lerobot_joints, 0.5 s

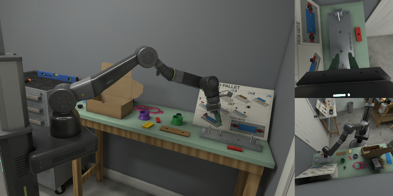R joints 27 68 36 -16 59 -135, 711 -468 958, 16 -35 -92, -92 -40 -1, 28. Torso joints 499. Base. Camera -268 -894 1382, 67 68 -30, 73 -68 7
{"j1.pos": 27.4, "j2.pos": 68.3, "j3.pos": 35.6, "j4.pos": -16.0, "j5.pos": 58.9, "j6.pos": -134.8, "grip.pos": 26, "t1.pos": 498.8, "forward.pos": 0.0, "left.pos": 0.0, "turn_left.pos": 0.0}

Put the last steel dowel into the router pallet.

{"j1.pos": 27.2, "j2.pos": 61.9, "j3.pos": 43.6, "j4.pos": -16.0, "j5.pos": 58.0, "j6.pos": -134.8, "grip.pos": 29, "t1.pos": 498.7, "forward.pos": 0.0, "left.pos": -0.1, "turn_left.pos": 0.0}
